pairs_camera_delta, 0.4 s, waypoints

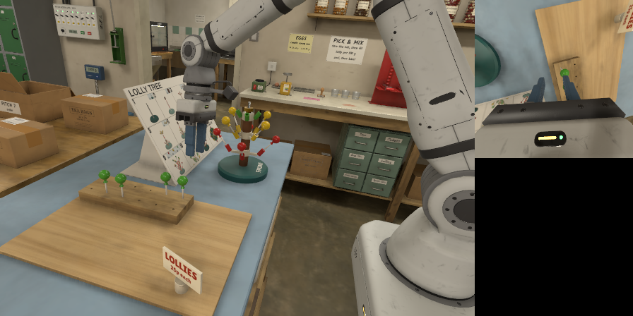R -104 -22 664, -9 96 25, -37 20 -91, 37. Base. Camera 421, 8 -90 -42

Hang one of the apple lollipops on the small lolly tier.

position x=-28 y=+49 z=-11 rotation rx=+0.5 ry=-2.6 rz=-1.4 | base forward=+0 left=+0 turn_left=+0.0
